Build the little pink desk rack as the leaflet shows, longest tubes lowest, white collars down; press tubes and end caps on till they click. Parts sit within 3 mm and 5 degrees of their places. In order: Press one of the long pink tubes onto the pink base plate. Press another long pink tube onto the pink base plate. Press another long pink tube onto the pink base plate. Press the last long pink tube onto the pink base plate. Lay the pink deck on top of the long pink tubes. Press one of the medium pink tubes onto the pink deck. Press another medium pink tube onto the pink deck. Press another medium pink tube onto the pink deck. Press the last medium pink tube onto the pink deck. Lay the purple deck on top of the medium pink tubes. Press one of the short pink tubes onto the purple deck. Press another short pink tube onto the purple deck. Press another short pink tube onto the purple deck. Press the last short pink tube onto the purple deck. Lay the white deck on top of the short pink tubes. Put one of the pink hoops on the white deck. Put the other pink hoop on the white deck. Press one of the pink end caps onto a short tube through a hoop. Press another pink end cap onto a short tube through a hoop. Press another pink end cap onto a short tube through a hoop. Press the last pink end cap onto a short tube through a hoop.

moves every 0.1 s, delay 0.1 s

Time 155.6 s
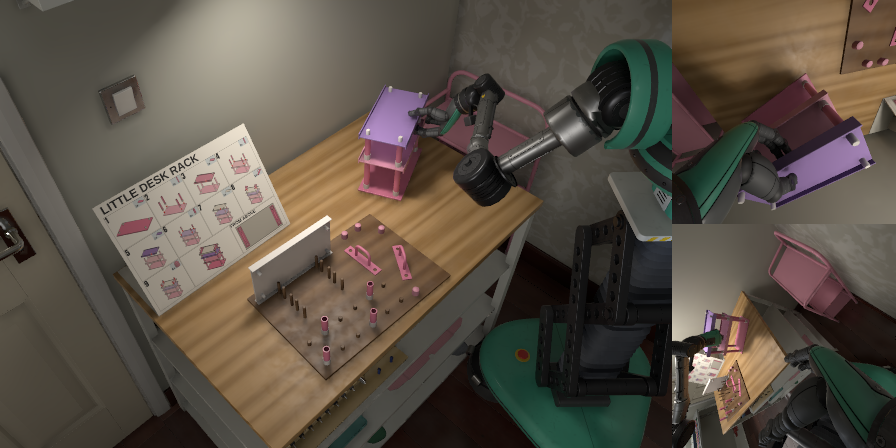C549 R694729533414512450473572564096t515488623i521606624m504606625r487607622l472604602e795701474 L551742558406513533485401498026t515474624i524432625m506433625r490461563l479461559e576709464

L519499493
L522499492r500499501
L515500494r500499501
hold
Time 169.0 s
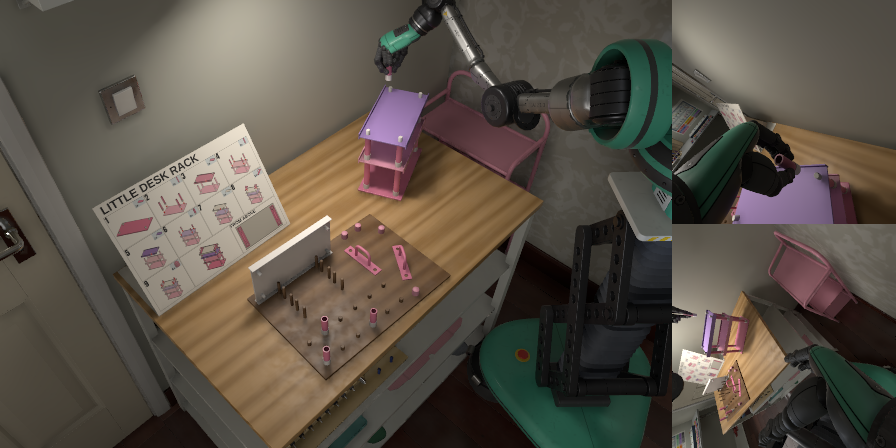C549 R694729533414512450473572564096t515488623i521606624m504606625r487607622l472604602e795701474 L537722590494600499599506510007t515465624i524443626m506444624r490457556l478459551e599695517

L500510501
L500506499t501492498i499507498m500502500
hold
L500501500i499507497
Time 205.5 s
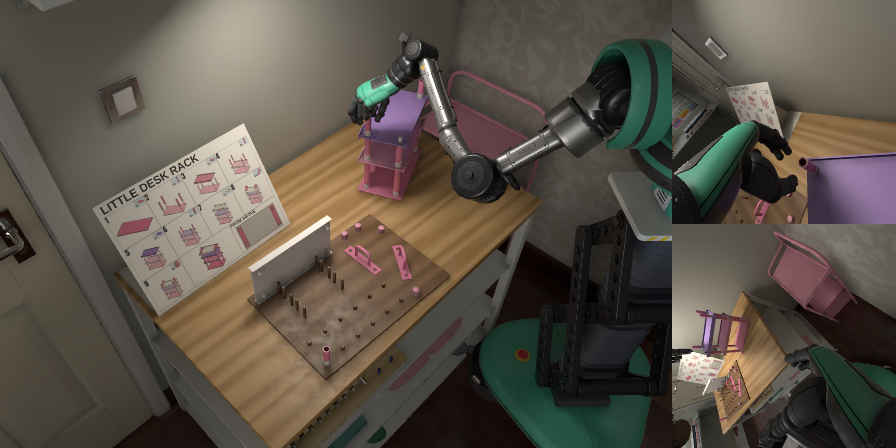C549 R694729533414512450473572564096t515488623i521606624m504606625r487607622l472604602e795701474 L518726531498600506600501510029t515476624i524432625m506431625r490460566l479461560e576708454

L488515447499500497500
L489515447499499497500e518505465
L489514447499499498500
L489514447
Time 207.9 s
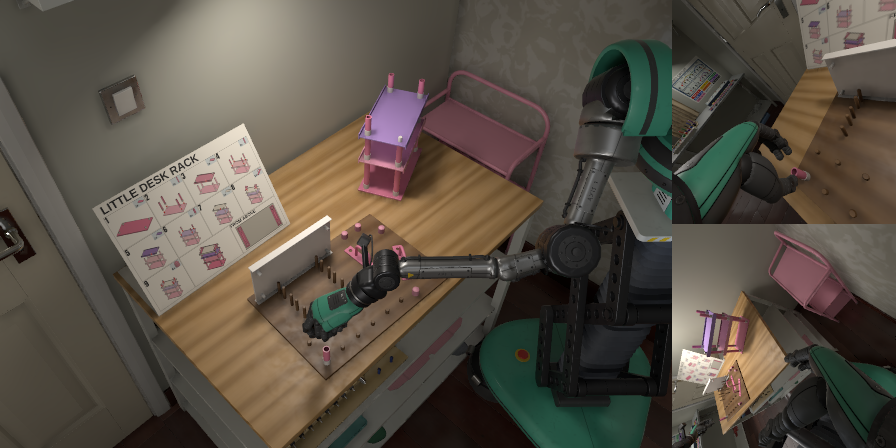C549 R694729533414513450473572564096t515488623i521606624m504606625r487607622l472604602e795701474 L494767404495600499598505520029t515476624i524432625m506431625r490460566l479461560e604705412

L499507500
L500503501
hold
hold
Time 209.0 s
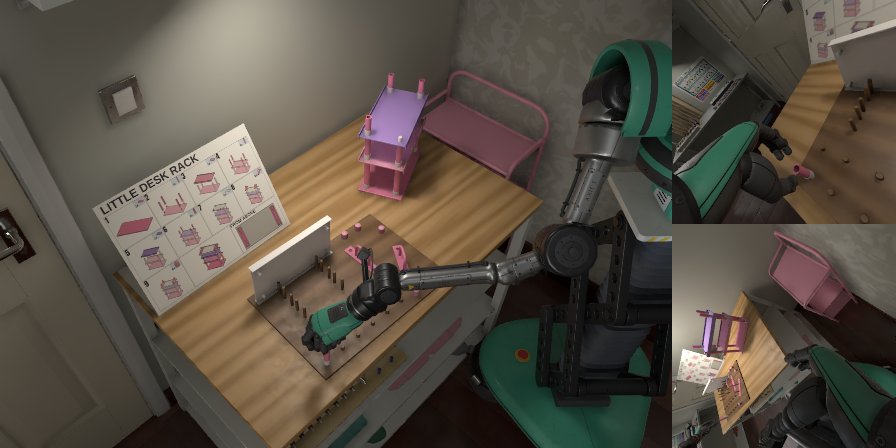C549 R694729533414512450473572564096t515488623i521606624m504606625r487607622l472604602e795701474 L494772403494600499598506520027t515474624i524433625m506432625r490460566l479461560e603707413

L499522500t500495499i500503499m500503499r500500499
L500523500t500501500i500500501m501500500r500500501l500500501
L501522500t500497500i500501500m500502500
L500514500t500502501i500499501m500499501
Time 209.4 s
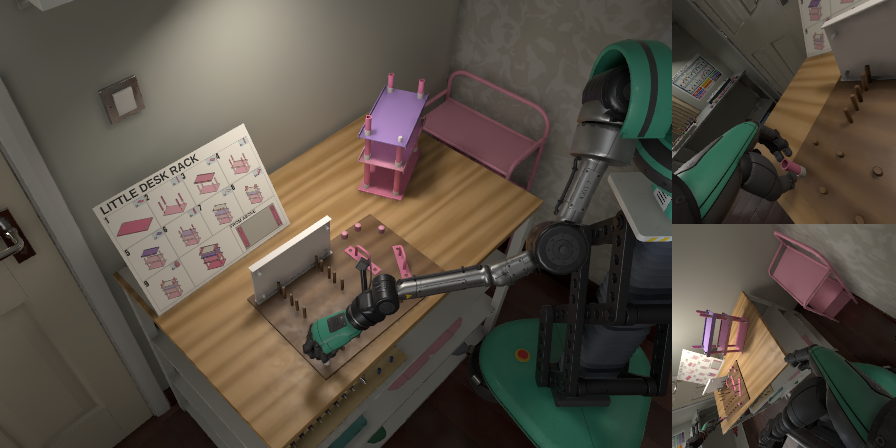C549 R694729533414513450473572564096t515488623i521606624m504606625r487607622l472604602e795701474 L494781403494600499598506520021t515471624i524435625m506435625r490460566l479461559e600708417

hold
Li500499500m500499500
L501500500t500497500i500504500m500503500
Lt500494500i500507500m500506500
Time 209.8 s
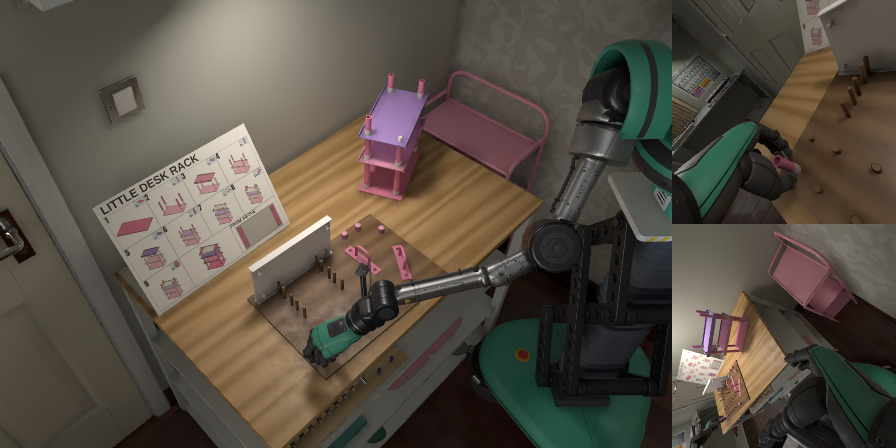C549 R694729533414513450473572564096t515488623i521606624m504606625r487607622l472604602e795701474 L494783403494600498598506520023t515472625i524434626m506434625r490460566l478461560e600708417

Li500506500
Lt500495500i500507500m500506500
Lt500495500i500507500m500506500
Lt500500499i500507500m500506500
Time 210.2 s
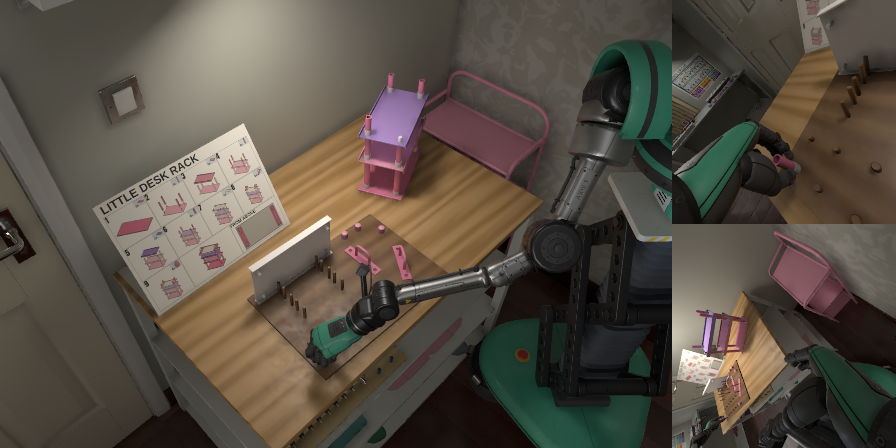C549 R694729533414513450473572564096t515488623i521606624m504606625r487607622l472604602e795701474 L494783403494600498598506520011t515467625i524442626m506440626r490460566l478461560e600708417

Lt500495498i499503498m500502498
Lt501489496i498503497m500503497r500500498l501500498
Lt502482494i498504497m500504496r500500497
Lt502486496i499504498m500505498l501500497
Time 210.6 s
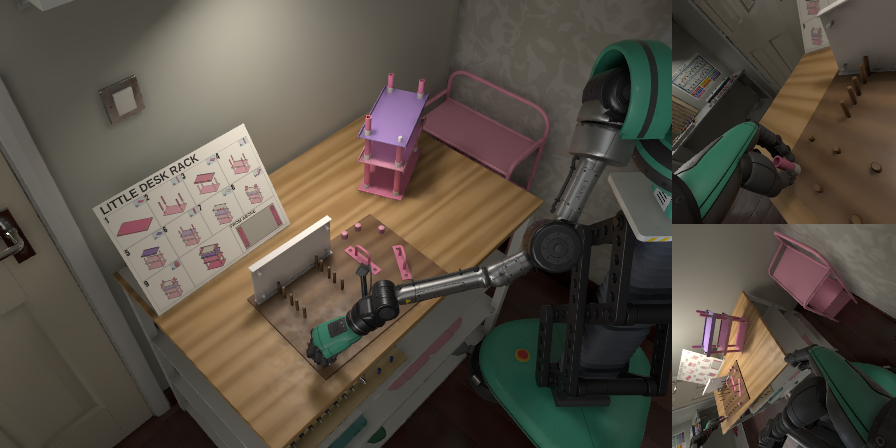C549 R694729533414513450473572564096t515488623i521606624m504606625r487607622l472604602e795701474 L494783403494600498598506520008t515466624i524444625m506442625r490460565l479461559e600708417

L500497501t501490497m500505498r500500497
L501482505501502499500t501491498r500500497l501500497
L503467511501504497500
L507462525502507494500t501490497r500500497l500500498
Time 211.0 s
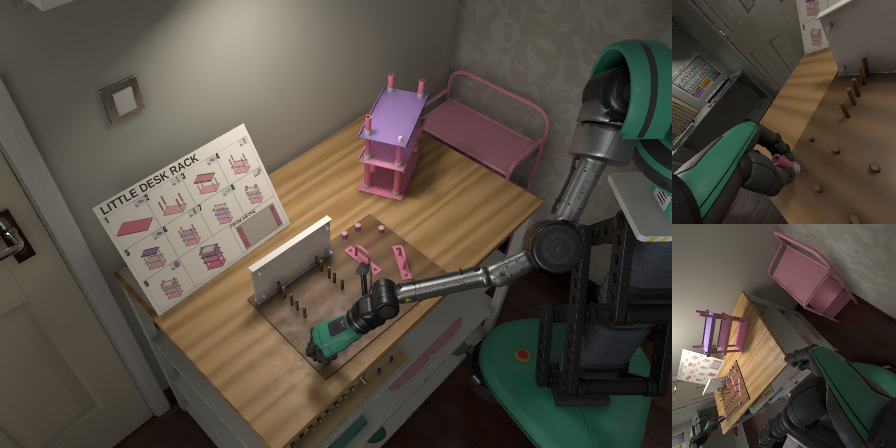C549 R694729533414513450473572564096t515488623i521606624m504606625r487607622l472604602e795701474 L494779405495600499598505519008t515465624i524443625m506441625r490460561l479461555e602707415

L512467538503508492500t501488496i499506498m499506497l500500498
L515471546503508493500t501487496m499507497r500499497l500500498
L516474548502507494500i498507498l500499498
L516476549501507495500
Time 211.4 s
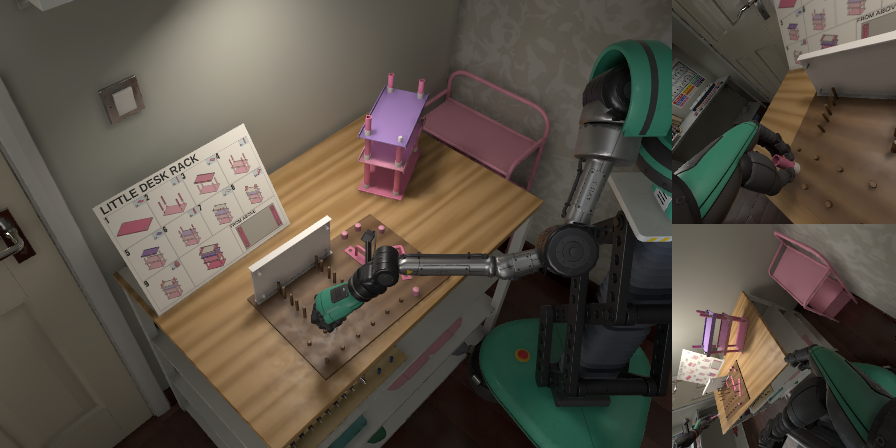C549 R694729533414513450473572564096t515488623i521606624m504606625r487607622l472604602e795701474 L499766420503600502600496509007t515464624i524443625m506441625r490460558l479461553e606706411

L516477549501506495500r499499499l500499499
L517478549501505496500t502487495r499499499l500499499
L518478550501505497500
L518478550501504498500
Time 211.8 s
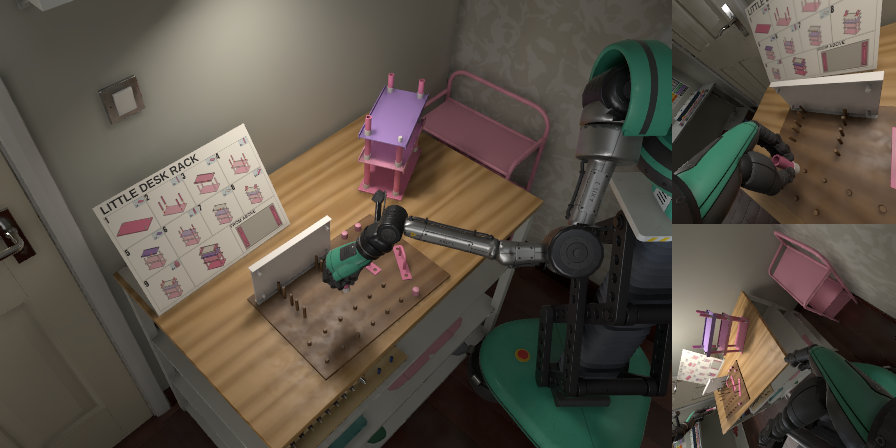C549 R694729533414513450473572564096t515488623i521606624m504606625r487607622l472604602e795701474 L506756440509600503600491501007t515464624i523443626m506442625r490459557l478459552e607706412

L518479551501504498500t501487496r500499499l500499499
L518479550500504498500
L518479550500504499500
L518479550501503500500
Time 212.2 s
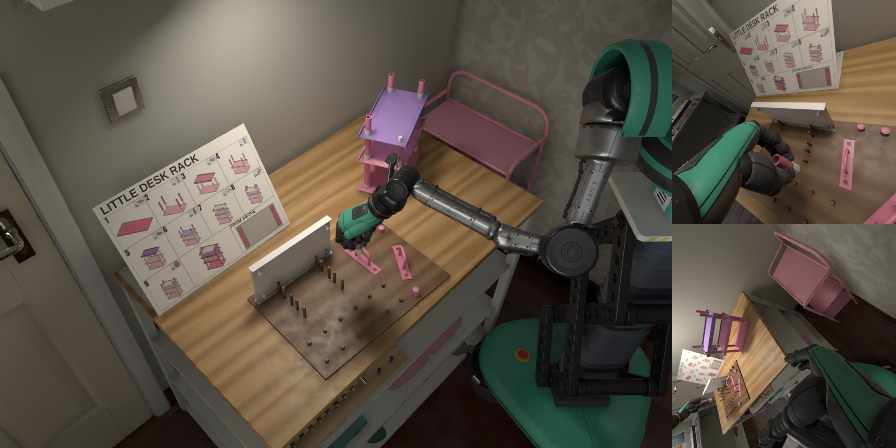C549 R694729533414513450473572564096t515488623i521606624m504606625r487607622l472604602e795701474 L513748460511599502599489495007t515464624i523443626m506442625r490458556l478458551e605708414

L518480550501503500500
L519481550500503500500
L519481550500504500500e481501514
L519481550500504501500e479500516
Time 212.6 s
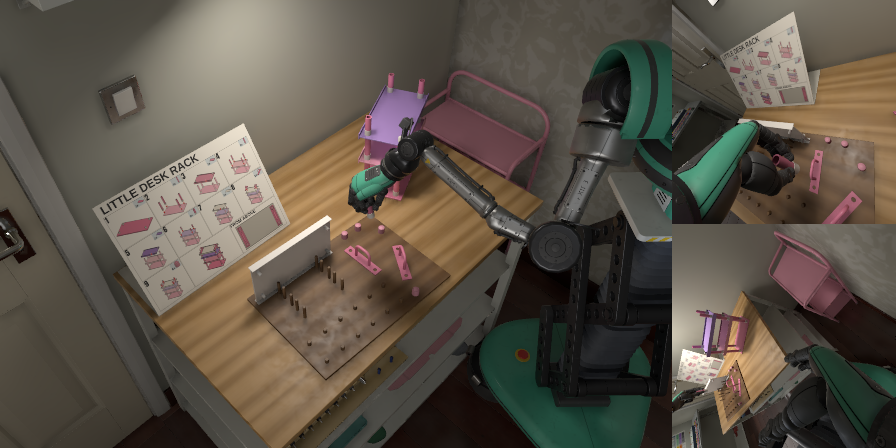C549 R694729533414513450473572564096t515488623i521606624m504606625r487607622l472604602e795701474 L520739481510599502599490491007t515464624i523443626m506442625r490458556l478458551e599710420

L518481549500503501500e478500519
L519481550500503502500e477501523
L519482550500503503500e476500525
L520482550500503503500e475499527
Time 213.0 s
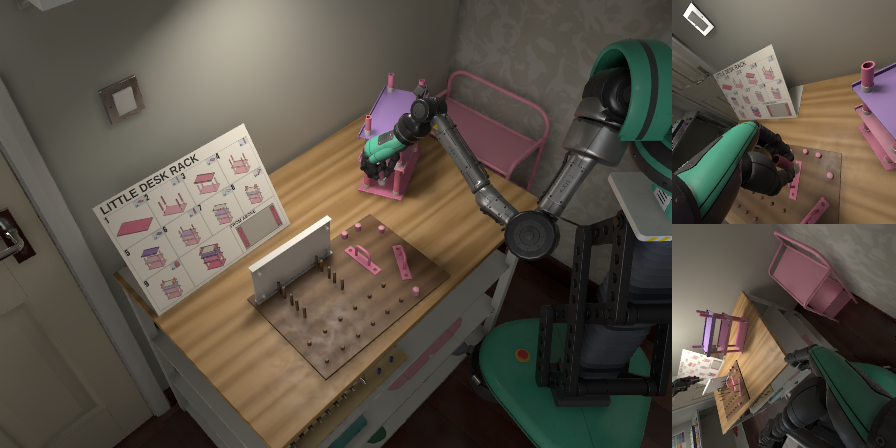C549 R694729533414513450473572564096t515488623i521606624m504606625r487607622l472604602e795701474 L528732501507600501599493486007t515464624i523443626m506442625r490458556l478458551e589710428

L520482550500503503500
L520482550500503505500
L519484549500504506500
L519489547501504506500
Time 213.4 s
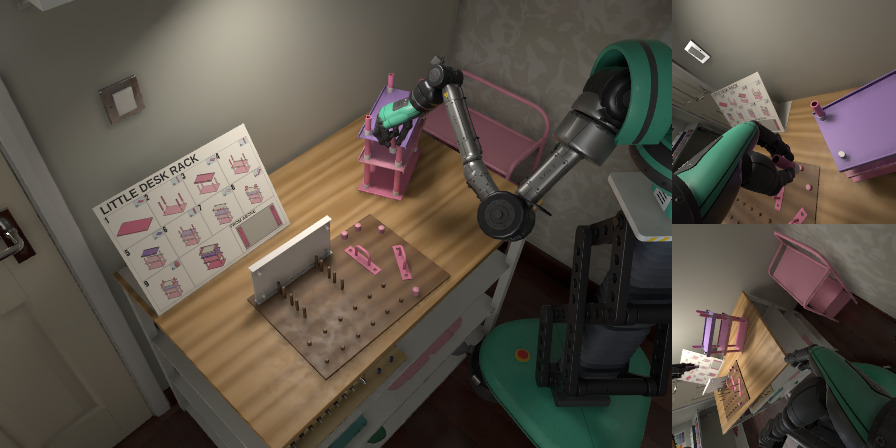C549 R694729533414513450473572564096t515488623i521606624m504606625r487607622l472604602e795701474 L535724521501600501598500483007t515464624i523443626m506442625r490458556l478458551e579708441

L517495542501503506500e483492527
L511504526
L504509510500501501500
L500509500
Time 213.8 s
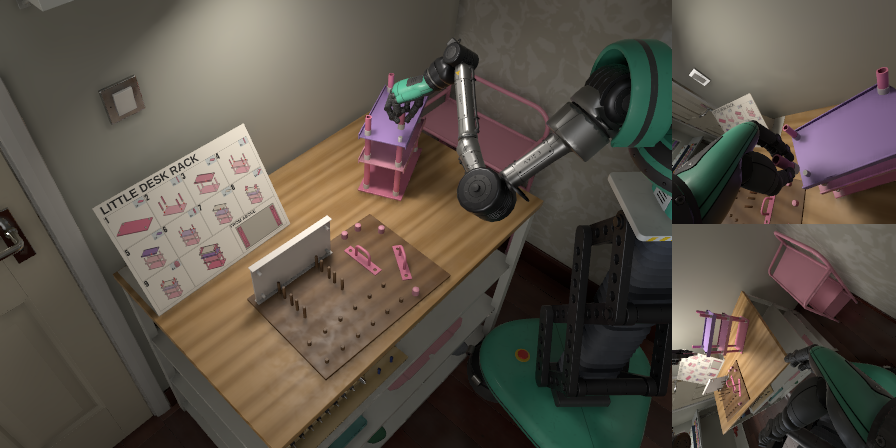C549 R694729533414512450473572564096t515488623i521606624m504606625r487607622l472604602e795701474 L541723536494600501598506479007t515464624i523443626m506442625r490458556l478458551e575706449

L500505499
L500502499
hold
hold
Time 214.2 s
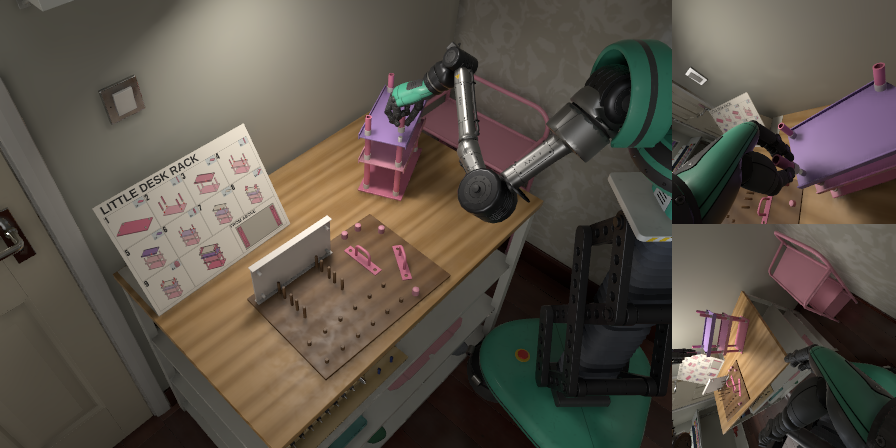C549 R694729533414513450473572564096t515488623i521606624m504606625r487607622l472604602e795701474 L541726535494600501598506479007t515464624i523443626m506442625r490458556l478458551e576707448

L500500500
hold
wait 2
L500505500
L500511500
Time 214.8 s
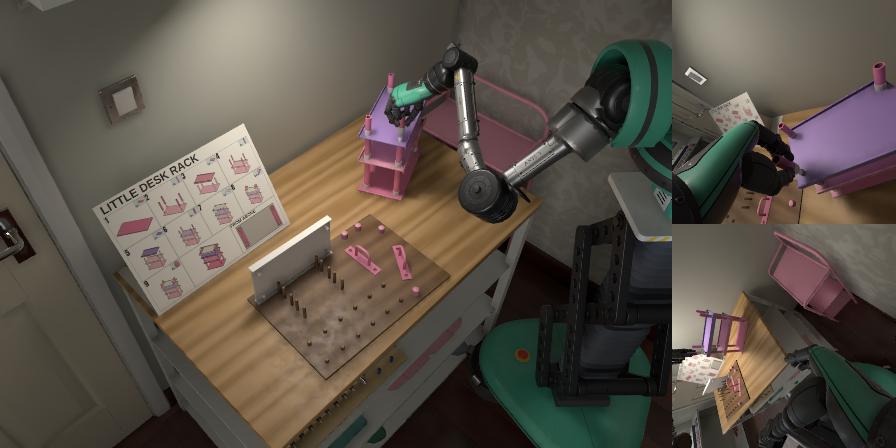C549 R694729533414512450473572564096t515488623i521606624m504606625r487607622l472604602e795701474 L541726535494600501598506479007t515464624i523443626m506442625r490458556l478458551e576707448

L500511499
L500508500
L500508500
L501509500
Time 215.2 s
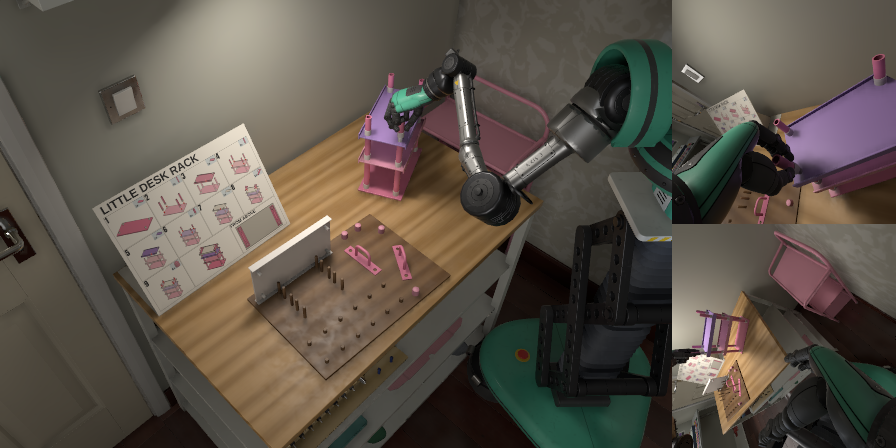C549 R694729533414513450473572564096t515488623i521606624m504606625r487607622l472604602e795701474 L541730535494600501598506479007t515464624i523443626m506442625r490458556l478458551e577708447

L501507499
hold
L500500500
hold
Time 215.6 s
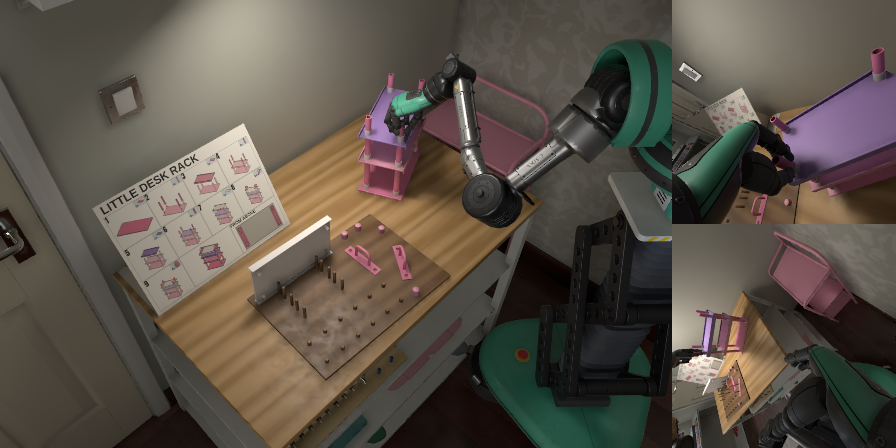C549 R694729533414513450473572564096t515488623i521606624m504606625r487607622l472604602e795701474 L541732535494600501598506479007t515464624i523443626m506442625r490458556l478458551e578708447

L500500500t501484495i499508497m500508497r500499500
L500504500t502476490i498513495m500512495
L500509500t502474489i497513494m500513494
L500512500t503474488i497514494m500515493
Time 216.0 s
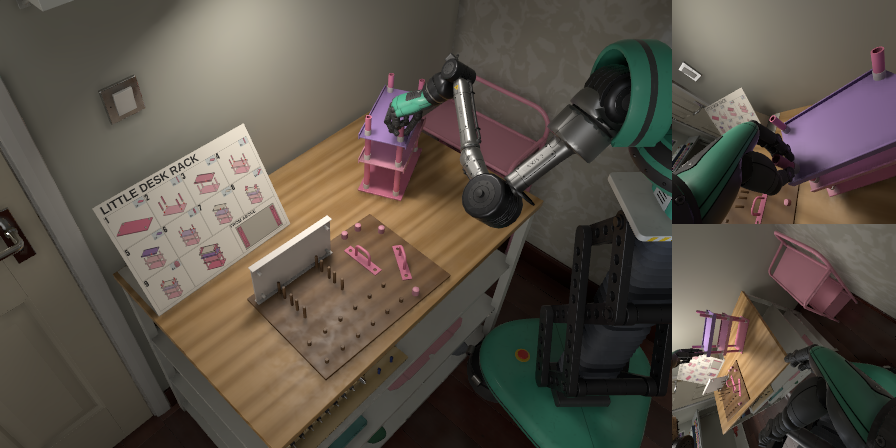C549 R694729533414512450473572564096t515488623i521606624m504606625r487607622l472604602e795701474 L541734535494600501598506479005t515463624i524445625m506441625r490457556l478458551e578709446

L500513499t503474489
L500513499i497513495m499515493
L500510500
L500502501e497498499
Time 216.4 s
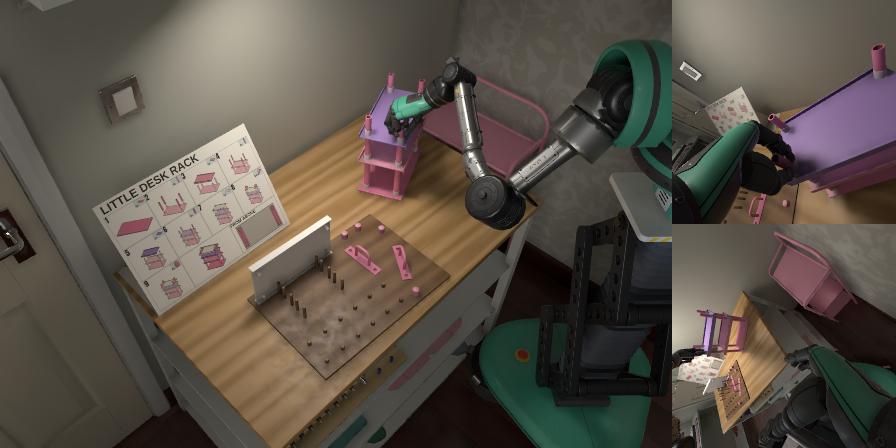C549 R695729533414512450473572564096t515488623i521606624m504606625r487607622l472604602e795701474 L541734535493600502597507479005t515463624i524445625m507441625r490457556l478458551e579709446

L499495500e496496500
L499494500
L500494500
hold
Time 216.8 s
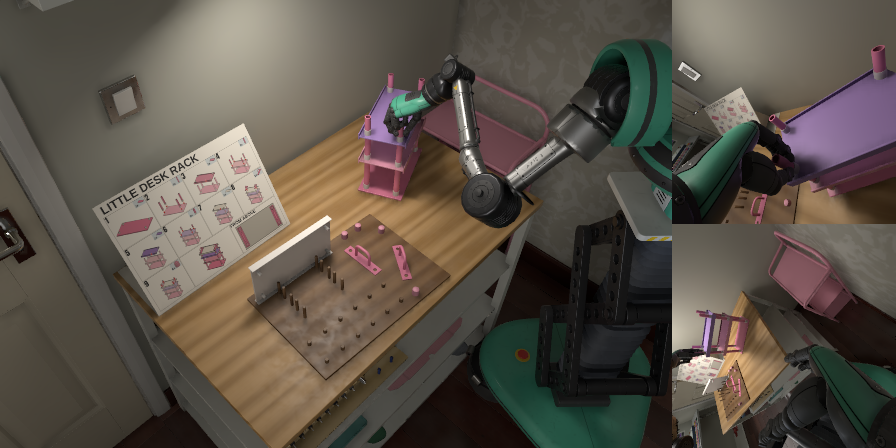C549 R694729533414513450473572564096t515488623i521606624m504606625r487607622l472604602e795701474 L540733535494600501598506479005t515463624i524445625m507441626r490457556l478458551e577708446

hold
hold
hold
L500503500
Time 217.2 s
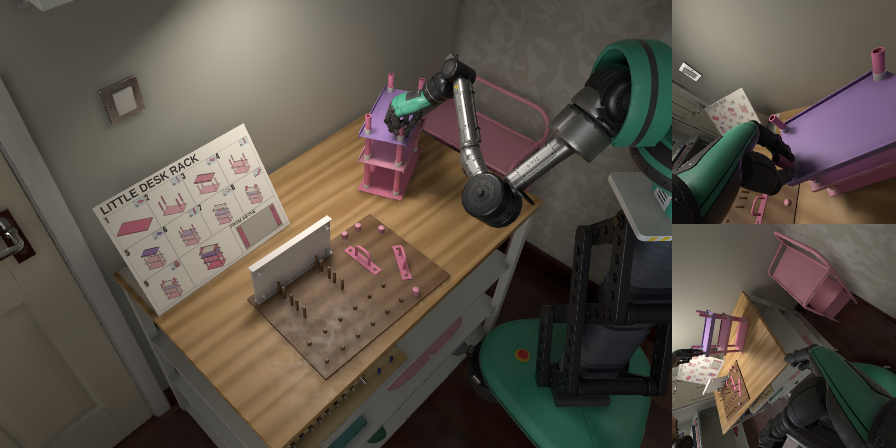C549 R694729533414512450473572564096t515488623i521606624m504606625r487607622l472604602e795701474 L541733535494600501598506479005t515463624i524445625m507441626r490457556l478458551e577708446

L500506500t503480492i498510496m499511495
Lt501493498i499504499m500504499
Lt500501500i500499500m500499500
L500501500t500501500i499498500m500499500
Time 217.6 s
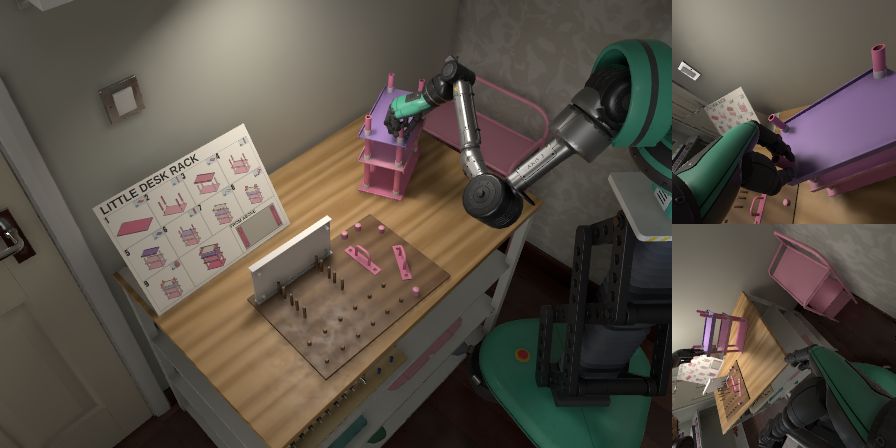C549 R694729533414512450473572564096t515488623i521606624m504606625r487607622l472604602e795701474 L541734535494600501598506479008t515465624i524444626m507440626r490457556l478458551e578708446

Lt500501500i500498500m500498500
Lt500502500i500498500m500498500
Lt500505500i500493500m500494500r500501501l500501501
Lt500508500i500490499m500492499r500500503
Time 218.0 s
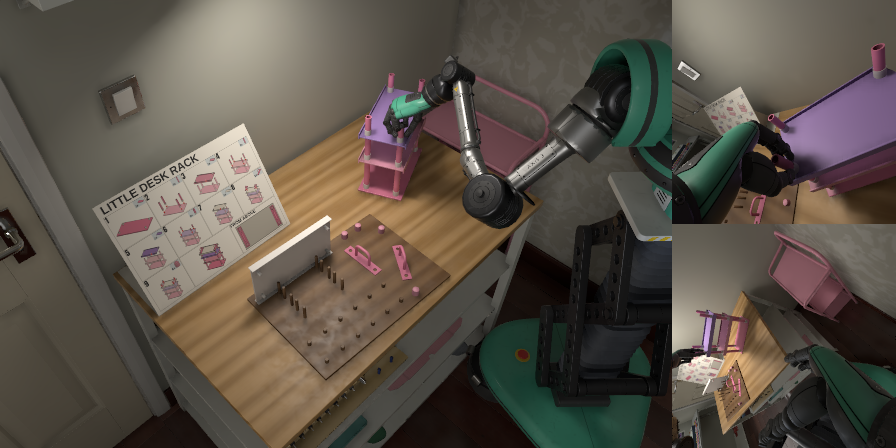C549 R694729533414512450473572564096t515488623i521606624m504606625r487607622l472604602e795701474 L541734535494600501598506479014t514467624i524441626m507437626r490457556l478458551e578708446

Lt501506500i499493500m500495499r500501504l501502505
Lt501503500m500499500r500503504l501501503
L500497500t500502500i500498500m499500500r500502506l501501506
L500483500t500501500i500499500
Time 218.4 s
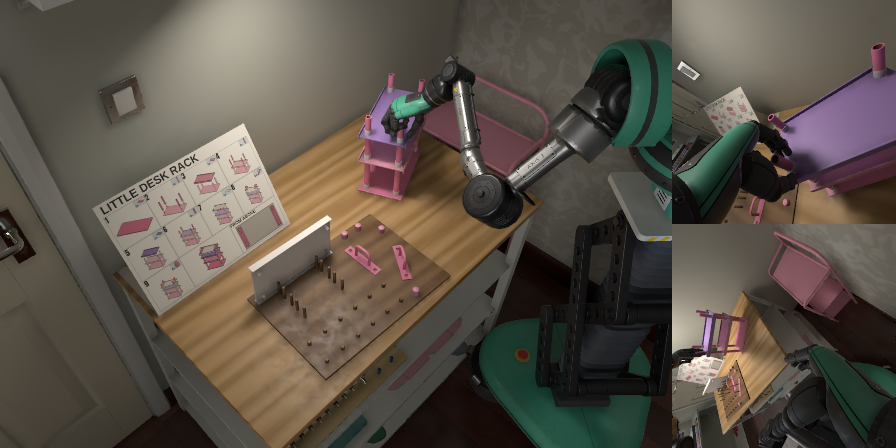C549 R694729533414512450473572564096t515488623i521606624m504606625r487607622l472604602e795701474 L541734535494600501598506479025t515473624i523433625m507433625r490460561l478460555e578708446

L499468498r500500504l500501504
L492464490501502500500l500500502
L484470480501504500500l500500501
L475483470502509500500r500500501
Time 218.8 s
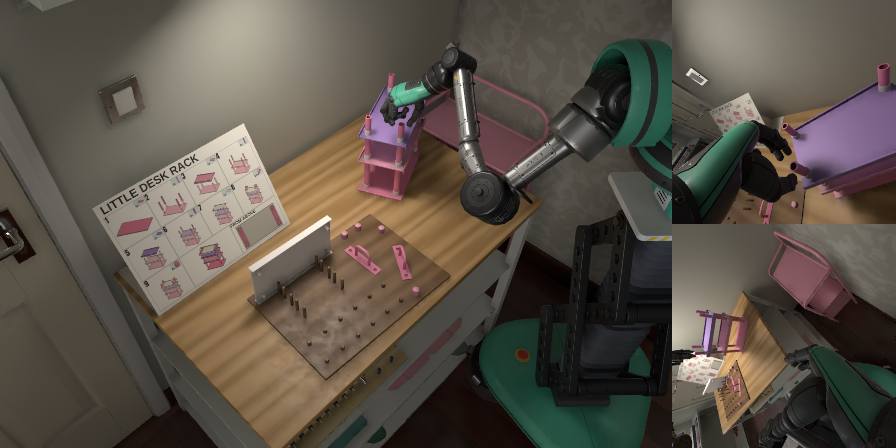C549 R694729533414512450473572564096t515488623i521606624m504606625r487607622l472604602e795701474 L538722531494600502597506476027t515474624i524432625m506432625r490460565l478461559e577707445

L469494463503514501500
L464502459503516501500e521501459
L463505458503514501500e520498464
L463507459503512501500
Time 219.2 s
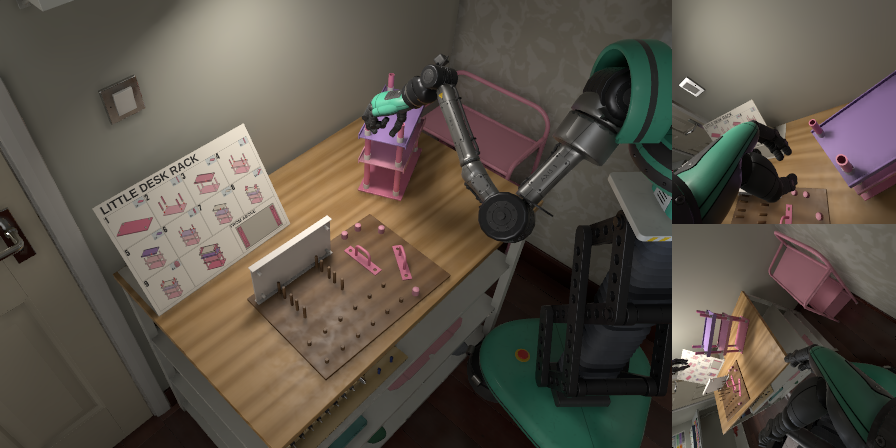C549 R694729533414512450473572564096t515488623i521606624m504606625r487607622l472604602e795701474 L524721516495600508590508458027t515474624i524432625m506432625r490460566l478461559e584707430

L463509460502511501500
L462511461502511501500
L462511461502510501500
L462513461502509502500
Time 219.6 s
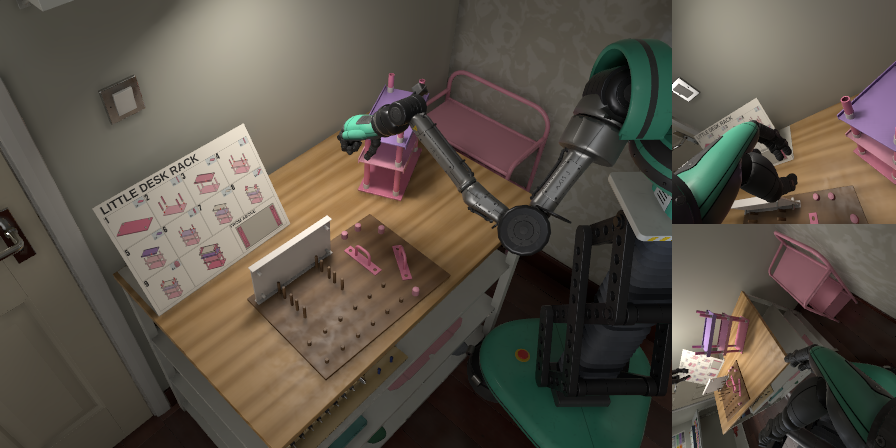C549 R694729533414512450473572564096t515488623i521606624m504606625r487607622l472604602e795701474 L509725500496599512583510444027t515474624i524432625m506432625r490460566l478461559e588705423

L463513462501508502500
L463514462501508502500
L462515463500507502500
L462517463500506503500
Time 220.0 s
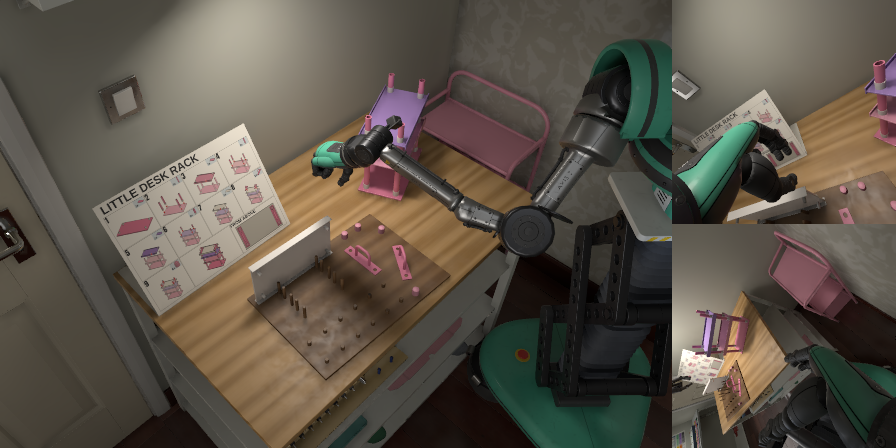C549 R694729533414512450473572564096t515488623i521606624m504606625r487607622l472604602e795701474 L494731484495599514576513436027t515474624i524432625m506432625r490460566l478461559e586702422

L463517464500506503500
L464520464500505504500
L466523465500505504500
L472531470499504506500
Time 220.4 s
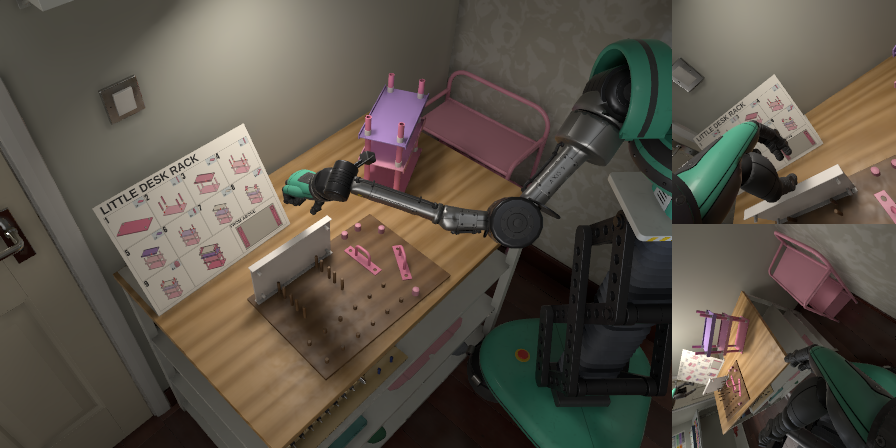C549 R694729533414512450473572564096t515488623i521606624m504606625r487607622l472604602e795701474 L479739469492598515570517430027t515474624i524432625m506432625r490460566l478461559e579699426

L479536478499503506500
L488530487499502505500
L496517496
L500507499
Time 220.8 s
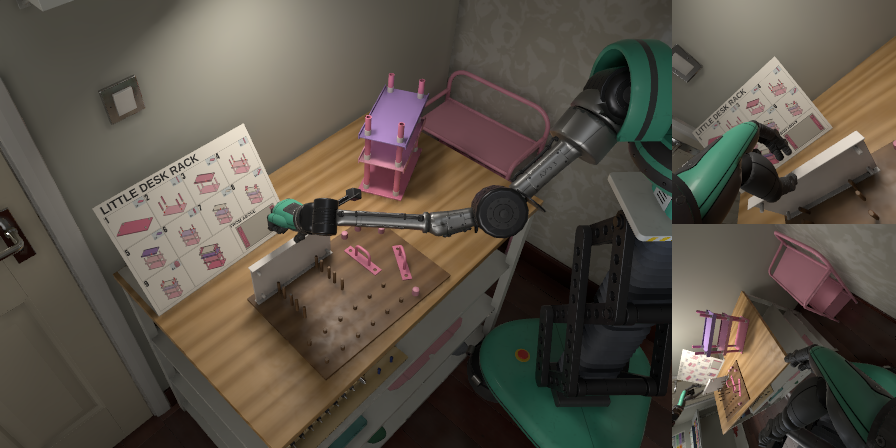C549 R694729533414513450473572564096t515488623i521606624m504606625r487607622l472604602e795701474 L473751463486598515566520428027t515474624i524432625m506432625r490460566l478461559e576699431

L501503500
hold
hold
hold
L501509500501500499500t500498500i500501500m500501500
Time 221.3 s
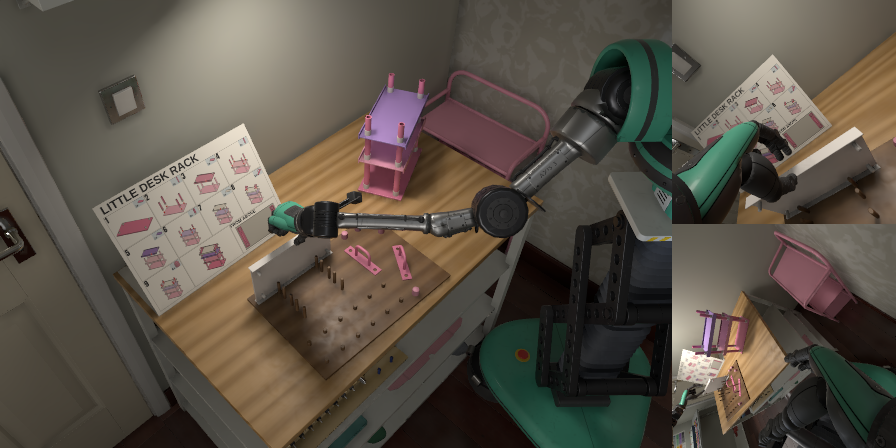C549 R694729533414513450473572564096t515488623i521606624m504606625r487607622l472604602e795701474 L473752463486598515566520428027t515474624i524432625m506432625r490460566l478461559e576700431

L501518500t501492498i500504499m500504499r500500499l501500499
L501523500501500500500t500498500i500501500m500501500r500499500l501500500
L500521500t501492498i500504499m500504499r500500498l500500499
L500514499t499499501i500503500m500503500r500500501l500500501
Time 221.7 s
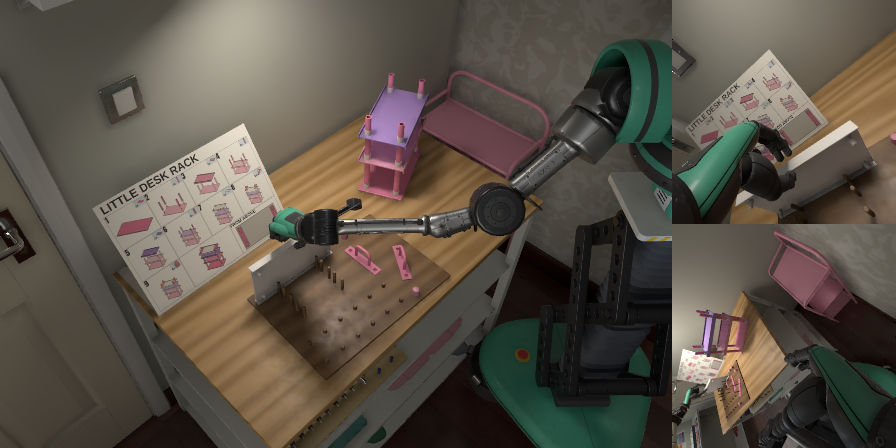C549 R694729533414513450473572564096t515488623i521606624m504606625r487607622l472604602e795701474 L473759463487598516566521428020t515470623i524434625m506434625r490460566l479461559e575701435

Lm500504501
Lt499500502i500503501m500503501r500500501
Lt500497500i500503500m501504500
Lt500496500i500504500m501505500
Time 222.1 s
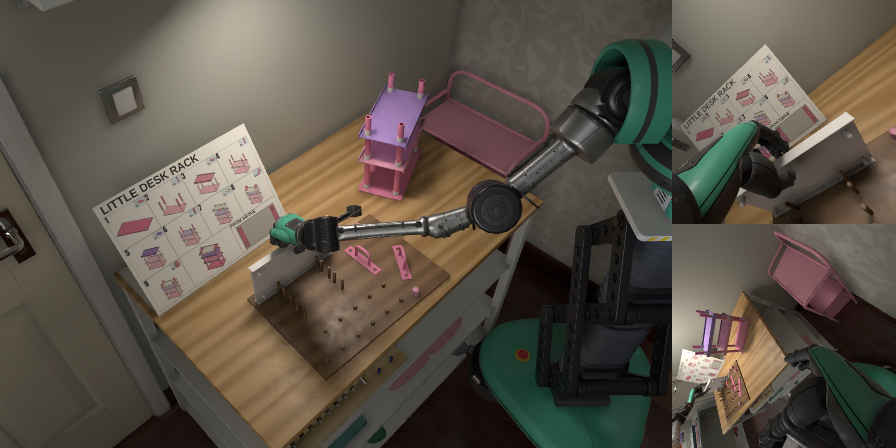C549 R694729533414513450473572564096t515488623i521606624m504606625r487607622l472604602e795701474 L473761463487598516566521428014t515468625i524438625m506439626r490460566l479461560e575701436

Lt500494500i500505500m500505500
Lm500505500
Lt500495500i500505500m500506500
Lm500505500
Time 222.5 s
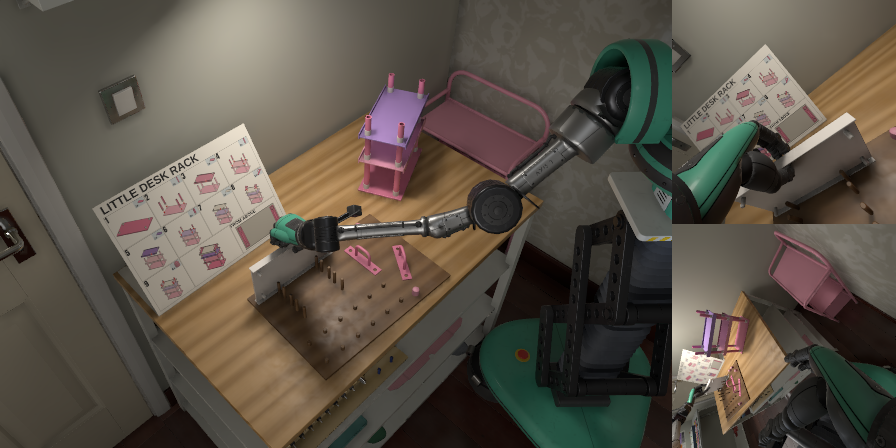C549 R694729533414513450473572564096t515488623i521606624m504606625r487607622l472604602e795701474 L473761463487598516566521428004t515462625i524443626m506444626r490460566l479461560e575701436

Lt501491497i499504499m499504498r500500499l500500499
Lt503477490i498510495m499508494r500500497l500500497
Lt505466482i496515492m499514490
Lt505467482i497516492m499515490r500500497
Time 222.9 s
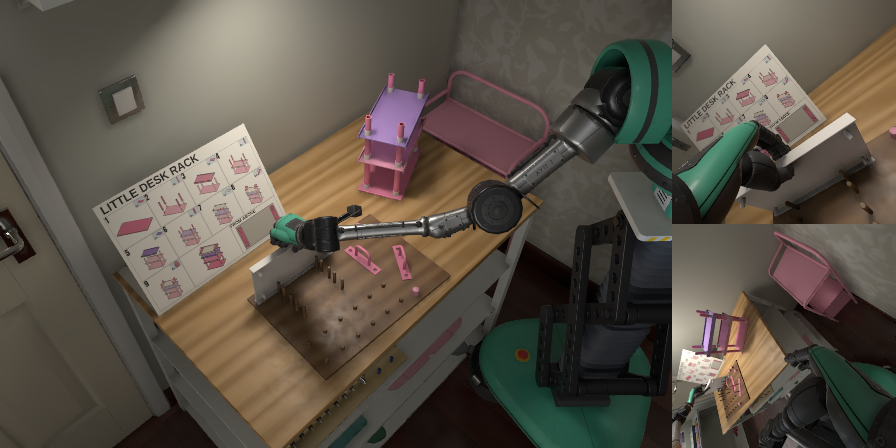C549 R694729533414513450473572564096t515488623i521606624m504606625r487607622l472604602e795701474 L473761463487598516566521428000t515460624i524445625m506446625r490460564l479461558e575701436

L500495501t505469483m500516491r500500497l501499498
L500476501l501499498
L501457501i495514494r500500497l501499498
L501452501495502503500t503469483r500500497l500500498
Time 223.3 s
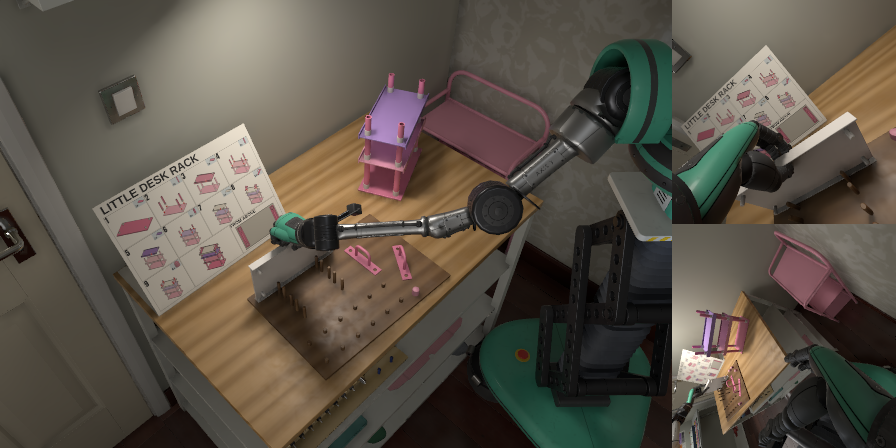C549 R694729533414513450473572564096t515488623i521606624m504606625r487607622l472604602e795701474 L473756463487598516566521428000t516459624i527446624m507446625r490460561l479460555e576700432

L502461501490504507500
L502473501485505510500t502469484i496516493r500499497l500500498
L502480501482506513500
L503485501481507514500
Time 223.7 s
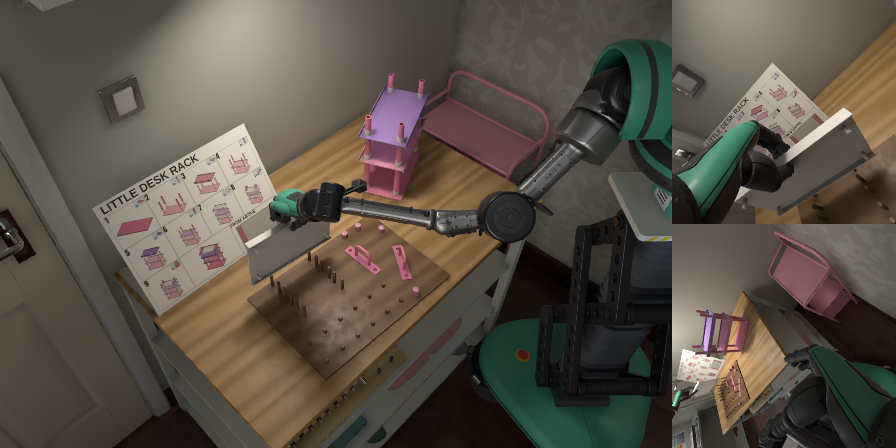C549 R694729533414513450473572564096t515488623i521606624m504606625r487607622l472604602e795701474 L473741463477597501561515422000t516459623i525445624m508446625r490459558l479460553e579698424

L504486500482508514500i494514494r499499499l500499498
L506488500483508515500
L508489501483508516500
L511491503483508516500i497515493r500499499
